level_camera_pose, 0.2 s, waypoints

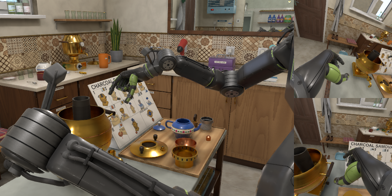R -104 268 937, -47 82 -33, -74 -16 66, 51, tips 15 1 125, 15 92 126, 6 43 74, -10 40 66, -21 39 59. L -197 241 481, 19 58 79, 97 0 -23, 20, tips 15 -22 124, 15 -71 125, 6 -43 74, -10 -40 66, -21 -39 59. Base. Camera 1279, 0 28 96, 100 0 0
R474567484453582467426484566051t500500500i500500500m500500500r500500500l500500500 L451560370519558579597500477020t500500500i500500500m500500500r500500500l500500500 B500500500

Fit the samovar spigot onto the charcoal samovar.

R482572495454583469422479559052l501500499 Lm500500499l500500499
